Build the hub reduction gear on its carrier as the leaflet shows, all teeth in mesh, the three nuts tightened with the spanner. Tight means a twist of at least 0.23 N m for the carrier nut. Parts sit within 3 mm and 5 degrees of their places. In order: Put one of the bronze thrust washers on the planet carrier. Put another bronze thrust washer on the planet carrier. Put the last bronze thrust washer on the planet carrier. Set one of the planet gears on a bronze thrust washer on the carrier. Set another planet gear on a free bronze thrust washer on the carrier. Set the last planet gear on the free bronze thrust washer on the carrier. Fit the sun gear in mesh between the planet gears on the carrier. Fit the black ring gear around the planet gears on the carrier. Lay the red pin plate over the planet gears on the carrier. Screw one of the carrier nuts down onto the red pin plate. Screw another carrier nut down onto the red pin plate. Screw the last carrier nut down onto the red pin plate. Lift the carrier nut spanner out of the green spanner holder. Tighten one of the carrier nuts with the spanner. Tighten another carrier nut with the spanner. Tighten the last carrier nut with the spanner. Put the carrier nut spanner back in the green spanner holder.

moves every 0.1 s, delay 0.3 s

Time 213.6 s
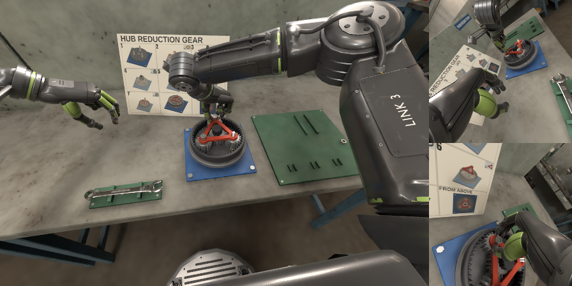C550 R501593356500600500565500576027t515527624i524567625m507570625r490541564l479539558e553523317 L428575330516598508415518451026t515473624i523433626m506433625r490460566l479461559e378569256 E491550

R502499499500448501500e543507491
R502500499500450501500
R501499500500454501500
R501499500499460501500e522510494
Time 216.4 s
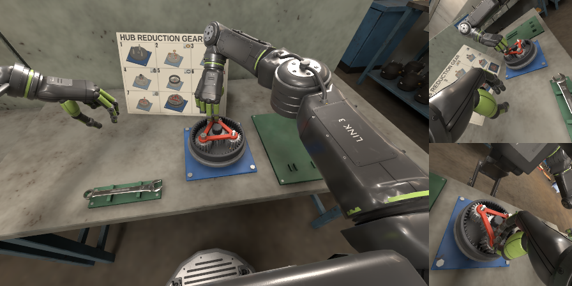C550 R501592356501600500479500402012t515531624i525559626m507558625r490540566l479539559e541543319 L428574330516598508415518451026t515473624i523433626m506433625r490460566l479461559e379569256 E491550

R502499499501544500500r500500497e561497503
R503499499501550501500r500500497l501501497
R502499499500551501500t503508498r500500497e562495492
R500499500500552501500t505508498r500500497l500500498
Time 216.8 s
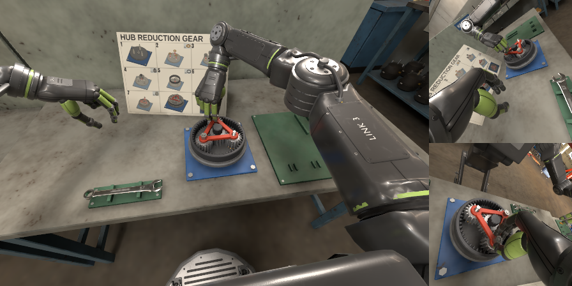C550 R501592356502600500453501412011t514533623i524560625m506558624r490540563l479539557e549543320 L428575330516598508415518450026t515473624i523433626m506433625r490460566l479461559e379569256 E491550

R501499499500552501500i498494498r500500497l500500498e548486486
R502499499501549501500
R502499499501547501500t503509498m500495498r500501498l500501498
R501499499501541501500e514469487
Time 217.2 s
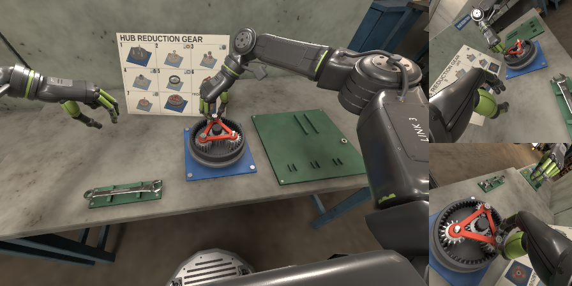C550 R501593356502600500405502469010t514533624i524559625m506558625r490540560l479540554e575540318 L427575330516598508415518451026t515473624i523433626m506433625r490460566l479461559e378569256 E491550

R501499499501537501500
R501499499500534500500r499501499l500501499e489455489
R501499499500532500500
R502499499501531500500e477462491
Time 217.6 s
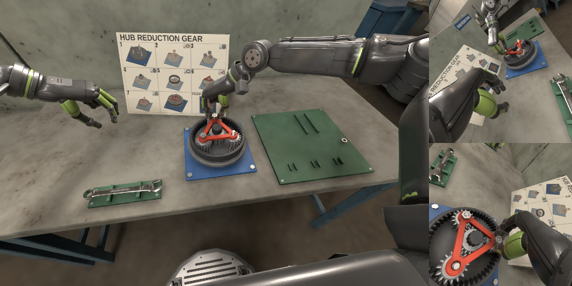C550 R501592356501600500406501533010t515533624i524559625m506558625r491541558l479541552e587530312 L427574330515598508415518451026t515473624i523433626m506433625r490460566l479461559e378569256 E491550

R502499499500530500500r500501499e483480496
R501500499500533500500e490499503
R501500499500538500500e492511509
R501499499500543500500
